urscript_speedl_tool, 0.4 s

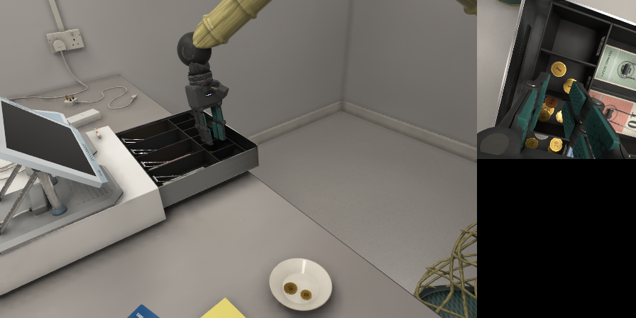R -106 431 824, 9 99 -14, -83 0 -56, 30. Camera 527, -4 53 85, 100 8 0

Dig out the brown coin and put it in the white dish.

speedl(in_tool([0.000, 0.000, 0.002, 0.00, 0.00, 0.00]), a=5)
rq_move(193)
